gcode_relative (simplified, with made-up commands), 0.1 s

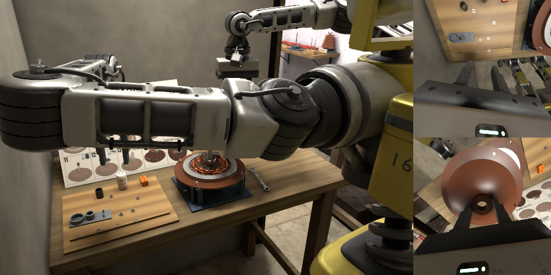R 439 31 264, 0 0 -100, 38 93 0, 46. L 400 390 196, 0 0 -100, -40 -92 0, 42. Base. Camera -254 493 542, 80 -42 -42, -47 -88 -1

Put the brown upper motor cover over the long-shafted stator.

T1 G91 G1 X1.0 Y21.1 Z-1.7 A0.0 B0.0 C0.0 S38.5
